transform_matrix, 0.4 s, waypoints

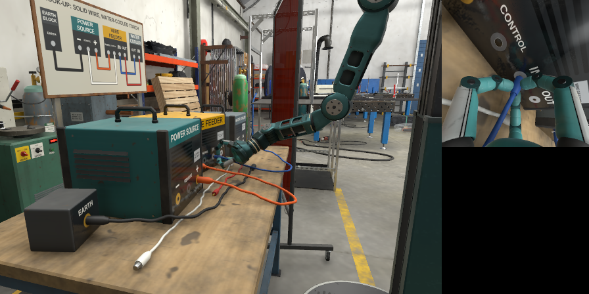R 617 8 45, 94 -5 -33, 12 -87 47, 12, tips 0 -13 135, 16 9 136, -10 6 135. Base. Camera 116 1028 344, 42 -88 -22, -90 -43 -1
matrix: 0.314 0.122 0.942 0.617 0.486 -0.873 -0.049 0.008 0.816 0.473 -0.333 0.045; gripper: 0.012; thumb: 0.000 -0.013 0.135; index: 0.016 0.009 0.136; middle: -0.010 0.006 0.135
base: 0.000 0.000 0.000

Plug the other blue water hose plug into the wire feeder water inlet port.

matrix: 0.324 0.117 0.939 0.626 0.479 -0.876 -0.056 0.009 0.816 0.467 -0.340 0.044; gripper: 0.000; thumb: 0.000 0.005 0.121; index: -0.012 -0.007 0.109; middle: 0.013 -0.007 0.112
